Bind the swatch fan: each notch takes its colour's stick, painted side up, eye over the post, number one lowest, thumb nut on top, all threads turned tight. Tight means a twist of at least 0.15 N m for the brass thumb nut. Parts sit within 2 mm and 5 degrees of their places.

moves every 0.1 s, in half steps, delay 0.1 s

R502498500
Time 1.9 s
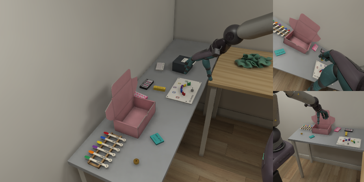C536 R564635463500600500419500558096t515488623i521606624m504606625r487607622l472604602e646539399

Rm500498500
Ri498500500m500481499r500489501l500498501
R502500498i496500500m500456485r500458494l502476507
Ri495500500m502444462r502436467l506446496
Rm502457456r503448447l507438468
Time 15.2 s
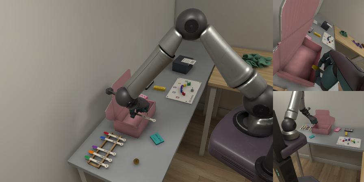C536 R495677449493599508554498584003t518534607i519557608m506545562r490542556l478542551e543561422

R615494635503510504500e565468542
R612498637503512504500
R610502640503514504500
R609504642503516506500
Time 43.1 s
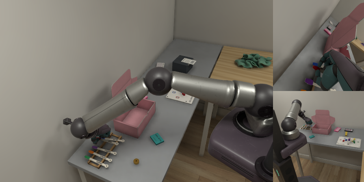C536 R447698429495600506545497589002t517533607i519557608m507544566r490540558l479540552e516603407

hold
Rm500501498r500501499l500501499
R502496498
R502488489
R506478478500498500500r499502499l500501500e502488498
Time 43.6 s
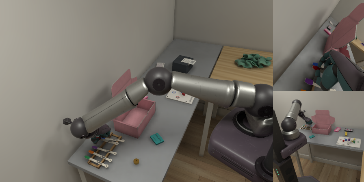C536 R447698429495600506545497589003t517533607i519557608m507545563r490541556l478541551e516603407

R515460460500496500500
R528444446500494500500
R547434448500490502500
R568432460500488502500
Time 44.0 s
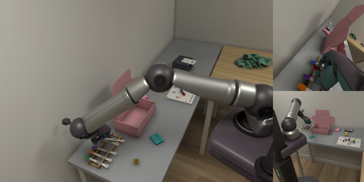C536 R449692422495600506543497590003t517533607i519557608m507545563r489543556l478542551e518595406

R591436495501484504500
R607442526501480504500e568374538
R622448562501476504500e583374551
R631456587501472504500e594380555
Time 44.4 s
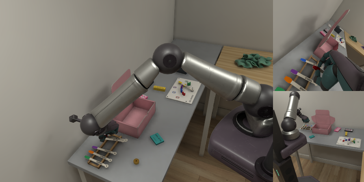C536 R460683421493600506536497593003t517533607i519557608m507545563r489543556l478542551e525580408

R635464607499470504500e602388554
R634472617499470506500e603402549
R634480623499470506500e602416544
R632488625499468506500e599428538
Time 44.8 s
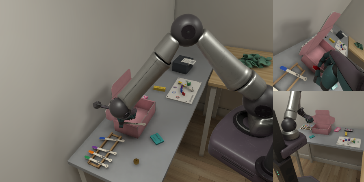C536 R479677436489599505521498598003t517533607i519557608m507545563r489543556l478542551e540561417

R630494626499468506500e594442535
R630498626499468506500e588452534
R630502626499468506500
R628504626499468506500
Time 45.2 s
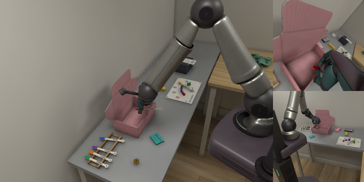C536 R499676456484599502504498600003t517533607i519557608m507545563r489543556l478542551e555551423

R628508626497466505500
R630510624497466505500
R627514622497466505500
R624516617497468505500
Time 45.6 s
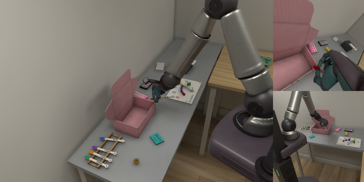C536 R518677476481598498486499599003t517533607i519557608m507545563r489543556l478542551e568548431

R615518612497470505500
R608520606499472504500
R603524602499472504500
R603530602499472504500
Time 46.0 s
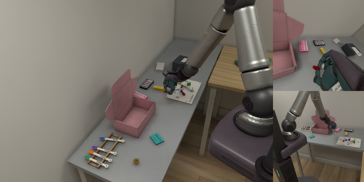C536 R536680494479598493470501595003t517533607i519557608m507545563r489543556l478542551e591552449

R601540601499474506500
R586552587501478506500
R566560567501484504500
R540556539
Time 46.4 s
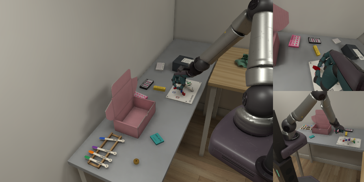C536 R551686509479597488457501590003t517533607i519557608m507545563r489543556l478542551e618565461

R522546520
R509528506
hold
R502504498
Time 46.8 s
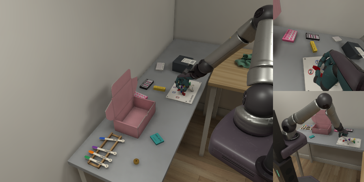C536 R556694514479597488453501588003t517533607i519557608m507545563r489543556l478542551e627575465

hold
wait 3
R499498496
R497500496
hold
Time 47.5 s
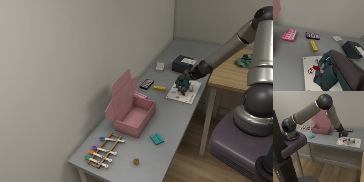C536 R556695514479597488453501588003t517533607i519557608m507545563r489543556l478542551e627576466

hold
hold
R500504498502498500500
R498508498e513518506
R498510498e516520507
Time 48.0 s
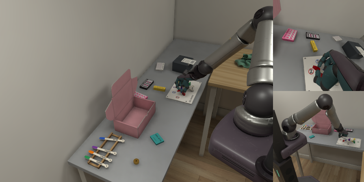C536 R556695514479597488453501588003t517533607i519557608m507545563r489543556l478542551e627576466

R500508498e513518506
R502506498e511512504
R502506498e509512502
R500506498e507512503
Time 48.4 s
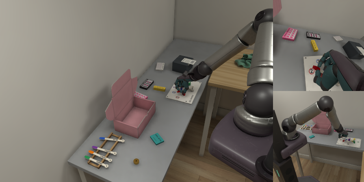C536 R556697514479597488452500588003t517533607i519557608m507545563r489543556l478542551e629579467

R498506498e505512503
R500506498e505510503
hold
hold
